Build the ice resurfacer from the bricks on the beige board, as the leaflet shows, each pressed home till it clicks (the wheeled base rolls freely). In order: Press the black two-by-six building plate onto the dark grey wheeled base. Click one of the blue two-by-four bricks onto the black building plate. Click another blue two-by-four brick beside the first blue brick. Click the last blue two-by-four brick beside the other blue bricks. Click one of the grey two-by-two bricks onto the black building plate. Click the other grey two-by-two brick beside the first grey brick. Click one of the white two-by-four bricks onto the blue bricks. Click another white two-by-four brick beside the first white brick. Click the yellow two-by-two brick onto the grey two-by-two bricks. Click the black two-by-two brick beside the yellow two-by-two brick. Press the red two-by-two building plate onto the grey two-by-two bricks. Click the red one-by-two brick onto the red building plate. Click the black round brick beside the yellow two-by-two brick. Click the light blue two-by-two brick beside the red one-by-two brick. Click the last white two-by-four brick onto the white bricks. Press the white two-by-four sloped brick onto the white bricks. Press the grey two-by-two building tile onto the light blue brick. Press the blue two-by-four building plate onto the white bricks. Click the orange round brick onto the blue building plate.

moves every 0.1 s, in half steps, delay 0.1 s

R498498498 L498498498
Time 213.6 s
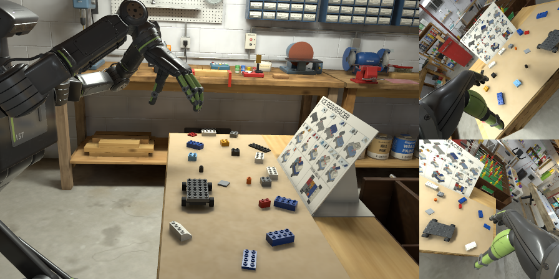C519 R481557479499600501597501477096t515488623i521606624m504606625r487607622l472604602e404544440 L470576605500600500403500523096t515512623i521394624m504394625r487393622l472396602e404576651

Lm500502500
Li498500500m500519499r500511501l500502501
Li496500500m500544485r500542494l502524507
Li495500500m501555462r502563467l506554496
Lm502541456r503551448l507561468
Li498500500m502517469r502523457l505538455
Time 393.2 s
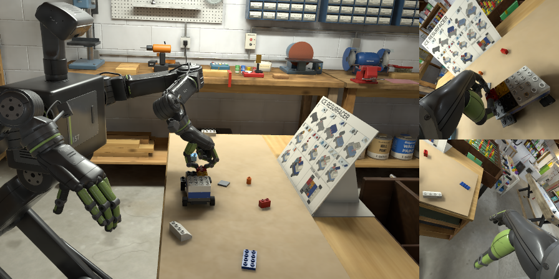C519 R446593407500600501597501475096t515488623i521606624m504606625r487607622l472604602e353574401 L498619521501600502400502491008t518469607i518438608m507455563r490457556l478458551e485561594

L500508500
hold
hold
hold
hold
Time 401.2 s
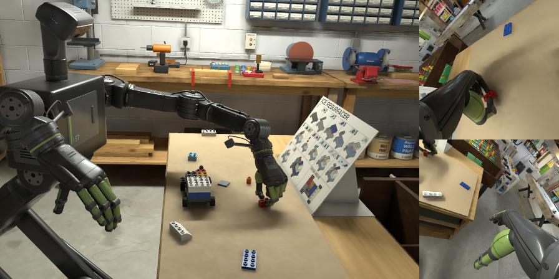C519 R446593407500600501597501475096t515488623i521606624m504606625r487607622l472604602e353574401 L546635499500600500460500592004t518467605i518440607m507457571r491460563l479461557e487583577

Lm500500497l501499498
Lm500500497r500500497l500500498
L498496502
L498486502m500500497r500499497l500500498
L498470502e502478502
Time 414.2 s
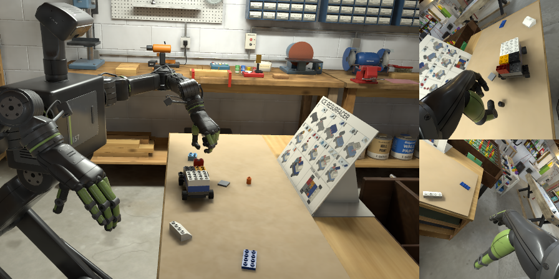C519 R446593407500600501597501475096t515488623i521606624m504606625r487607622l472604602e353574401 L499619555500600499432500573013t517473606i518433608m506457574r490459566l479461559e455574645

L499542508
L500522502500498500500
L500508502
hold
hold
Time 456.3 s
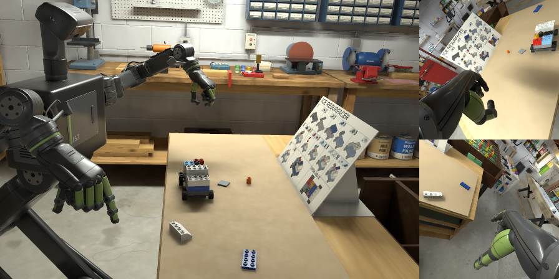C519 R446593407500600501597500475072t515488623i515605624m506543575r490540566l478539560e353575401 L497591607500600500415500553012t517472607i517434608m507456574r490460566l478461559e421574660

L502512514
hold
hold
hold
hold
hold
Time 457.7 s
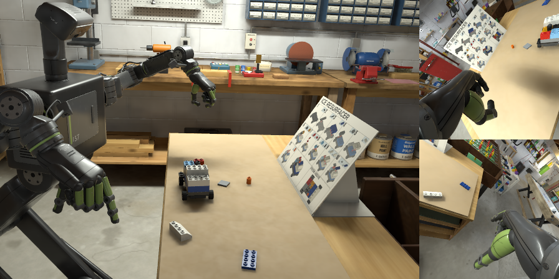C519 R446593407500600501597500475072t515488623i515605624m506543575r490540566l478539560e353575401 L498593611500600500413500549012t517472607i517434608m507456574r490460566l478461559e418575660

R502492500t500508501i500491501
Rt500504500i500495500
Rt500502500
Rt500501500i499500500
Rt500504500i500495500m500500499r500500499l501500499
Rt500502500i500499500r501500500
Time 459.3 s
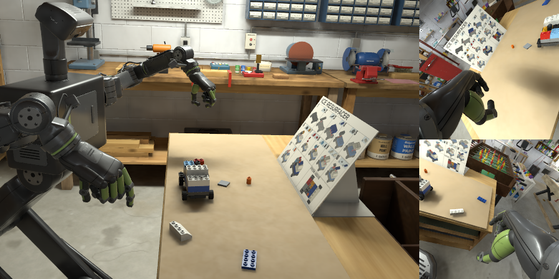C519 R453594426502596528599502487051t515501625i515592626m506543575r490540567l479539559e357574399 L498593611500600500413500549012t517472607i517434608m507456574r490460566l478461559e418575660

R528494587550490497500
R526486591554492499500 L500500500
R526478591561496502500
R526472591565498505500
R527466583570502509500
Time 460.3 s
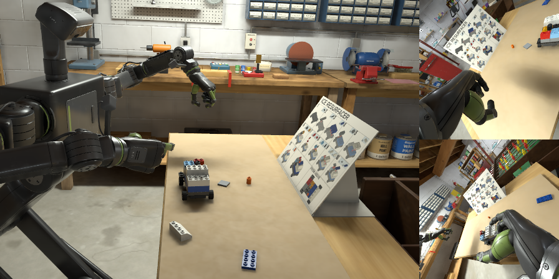C519 R470578470502509600596527495051t515501625i515592626m506543575r490540567l479539559e373575396 L498593611500600500413500549012t517472607i517434608m507456574r490460566l478461559e418575660

R572492498575534546500
R582512481574540553500
R587530468572544559500
R589546458569546563500
R588556448567548566500e549496504
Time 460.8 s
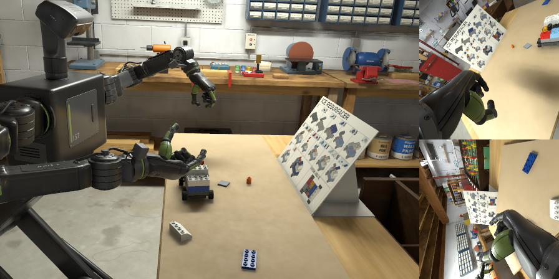C519 R493579465546457578570571498051t515501625i515592626m506543575r490540567l479539559e384577396 L498593611500600500413500549012t517472607i517434608m507456574r490460566l478461559e417575660

R587566440568550568500e553498505
R588580432573556575500
R576576435570558571500
R559570442565556566500e556500513
R546568449561556562500
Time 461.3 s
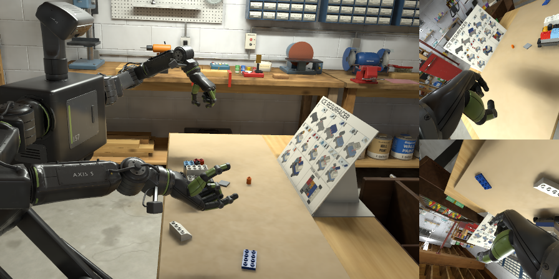C519 R516598447594472517523593529051t515501625i515592626m506543575r490540567l479539559e399576397 L498593611500600500413500549012t517472607i517434608m507456574r490460566l478461559e418575660

R531564458555554561500
R516558468548550560500
R499554480542546561500
R485550492534540560500
R472540502528532559500
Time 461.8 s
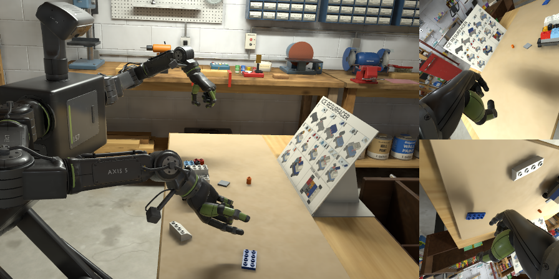C519 R521617437590531470496576565051t515501625i515592626m506543575r490540567l479539559e413574402 L498593611500600500413500549012t517472607i517434608m507456574r490460566l478461559e418575660

R463530511526524559500
R454520520524516557500
R449508527522510556500
R448498531521504554500
R448490535521500550500e527488519
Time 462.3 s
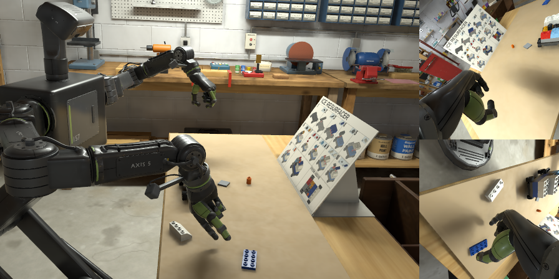C519 R509625442555577469474552582051t515501625i515592626m506543575r490540567l479539559e423571407 L498594611500600500413500549012t517472607i517434608m507456574r490460566l478461559e418575660

R448484535520498544500e524486517
R450478535517496540500e520486515
R456474532517494538500e518488516
R460472530517492534500e522492517
R465470525516492528500e514492512
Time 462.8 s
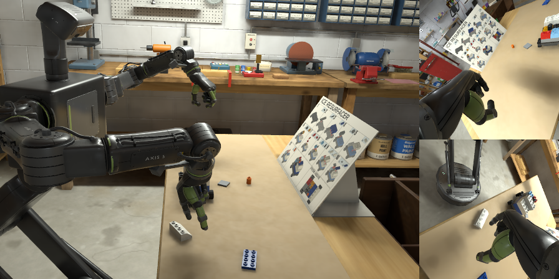C519 R495621452522597486456523587051t515501625i515592626m506543575r490540567l479539559e429568412 L498593611500600500413500549012t517472607i517434608m507456574r490460566l478461559e418575660

R469470522515492524500e512494511
R474474518513494520500e512492511
R480478513510494517500
R483482510508494513500
R487486508505496507500
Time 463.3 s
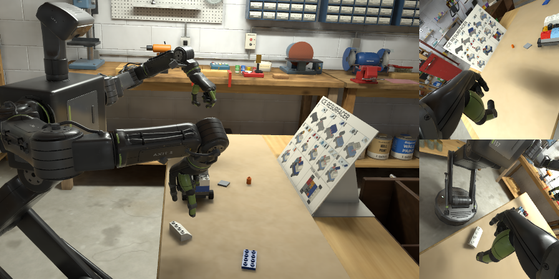C519 R488614458503600498448503585051t515501625i515592626m506543575r490540567l479539559e432566415 L498594611500600500413500549012t517472607i517434608m507456574r490460566l478461559e418576660

R492492503503498504500
hold
R498498498
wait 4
R494498497
hold
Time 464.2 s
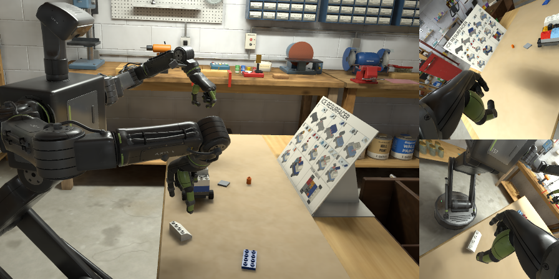C519 R486612459500600500446500584051t515501625i515592626m506543575r490540567l479539559e433566415 L498594611500600500413500549012t517472607i517434608m507456574r490460566l478461559e418576660

hold
hold
R498508498
R498522498
R498542498500500502500
R498554498
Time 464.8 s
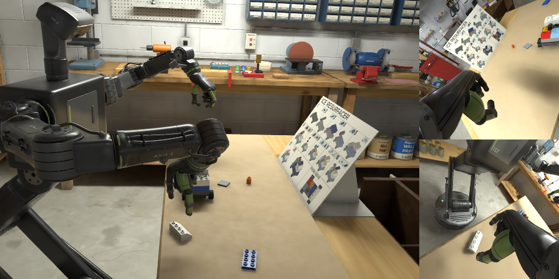C519 R486615458500600500446500584051t515501625i515592626m506543575r490540567l479539559e433567415 L498594611500600500413500549012t517472607i517434608m507456574r490460566l478461559e418576660

R500548500
R500530500e500510500
R498512498e496496499
Re500496500
hold
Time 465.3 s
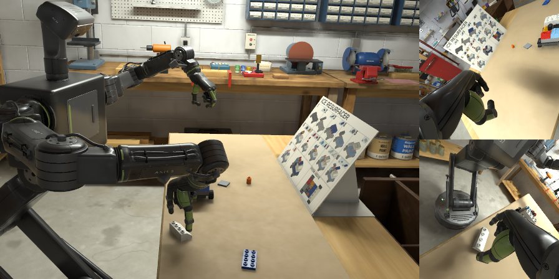C519 R486625458499600500446500584051t515501625i515592626m506543575r490540567l479539559e433571415 L498594611500600500413500549012t517472607i517434608m507456574r490460566l478461559e418575660

hold
hold
hold
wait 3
R498512502
R499526506502496498500
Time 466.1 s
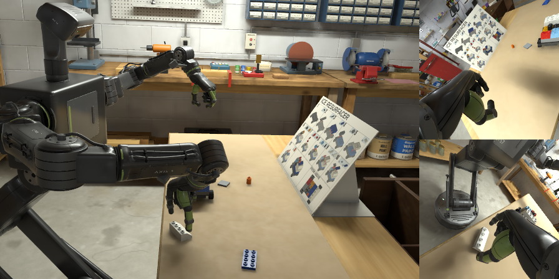C519 R486625458499600500446500584051t515501625i515592626m506543575r490540567l479539559e433571415 L498594611500600500413500549012t517472607i517434608m507456574r490460566l478461559e418576660

R499534506
R498534502500498500500
R498526498
R498512498
hold
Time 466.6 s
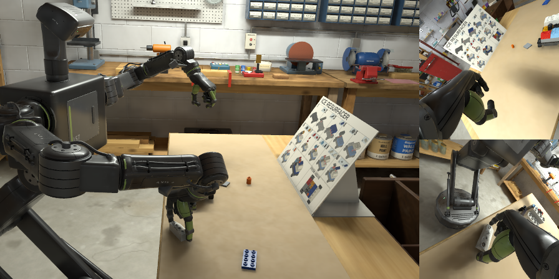C519 R486633460500600500444500583051t515501625i515592626m506543575r490540567l479539559e434576415 L498594611500600500413500549012t517472607i517434608m507456574r490460566l478461559e418576660

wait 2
Rt500503499i500496496
hold
Rt500503496i500495492
Rt500505493i500496493
Rt499504493i500496492
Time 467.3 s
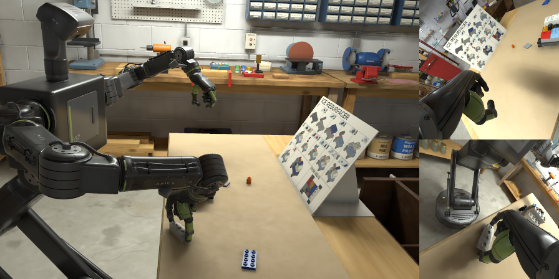C519 R486633460500600500445500583045t516505623i515587621m506543575r490540567l479539559e434576416 L498594611500600500413500549012t517472607i517434608m507456574r490460566l478461559e418576660

Rt499504493i500495492
Rt500505500i500496501m500500499r500500499
Rt501513501i501489503m500500497r500500497l500501498
Rt502522500i502481501l500500497
Rt502524497i503478496m500500497r500500497
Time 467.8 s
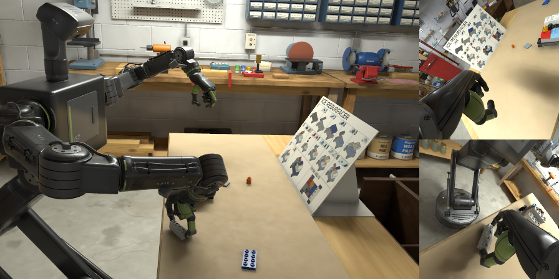C519 R486633460500600500445500583039t515509618i515583616m506543574r490540565l479539559e434576416 L498594611500600500413500549012t517472607i517434608m507456574r490460566l478461559e418576660

Rt502523495i503478493m500500497r500500497l501500498
Rm500500497r500500497l501501498
Ri503478494m500500497r500500497l501501498
Ri503479495m500500497r500500497l500500498
hold
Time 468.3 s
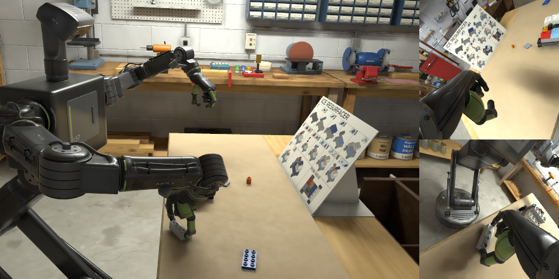C519 R486633460500600500445500583038t516509617i515582615m506543569r490540561l479540555e434576415 L498594611500600500413500549012t517472607i517434608m507456574r490460566l478461559e418576660

R498492498t501524496m500500497r500501497l500500498
R498478498
R498460502500502500500m500500497l500501498
R499444506500508500500e498470498
R500440516500520500500m500501498r499501499l500501499
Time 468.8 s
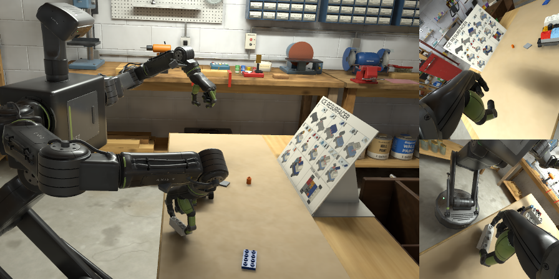C519 R486629460500600500445500583038t515509617i515582615m506544565r491541557l479540552e434574415 L498594611500600500413500549012t517472607i517434608m507456574r490460566l478461559e418576660

R504446528500536500500
R505456538502548500500
R508460541502552500500m500501500r500502499l500501500
R506464544502554500500e482476488
R506468544500556500500e480472489
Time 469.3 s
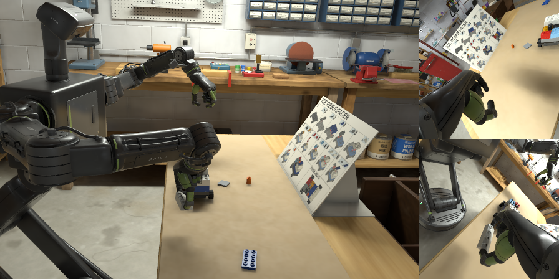C519 R488616468500600500476500597039t515509617i515582615m506545563r490542556l478541551e430568413 L498594611500600500413500549012t517472607i517434608m507456574r490460566l478461559e418576660

R506472544500556500500e481472490
R508476543502554500500e485474494
R508476543502554500500e490468499
R508478543502554500500
R506480544502556500500
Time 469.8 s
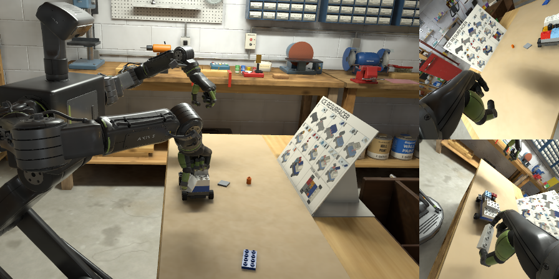C519 R490609480500600500526500596039t515509617i515582615m506545563r490543556l478542551e427560411 L498593611500600500413500549012t517472607i517434608m507456574r490460566l478461559e418575660

R506480544500556500500
R506482544500556500500
R508484545502556500500e509434535
R508488543502556500500
R508490543502556500500
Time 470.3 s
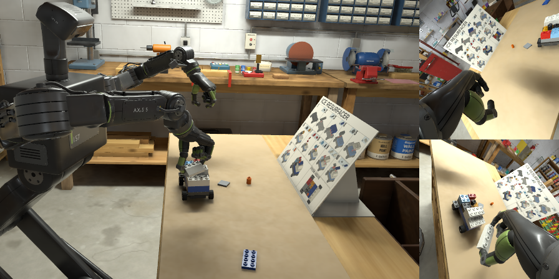C519 R493605492500600500570500571039t515509617i515582615m506545563r490543556l478542551e427546417 L498594611500600500413500549012t517472607i517434608m507456574r490460566l478461559e418576660

R506494542502554500500
R507498539500552500500
R507504535500546500500e527460563
R506510527502538500500e524474555
R502516518502526500500
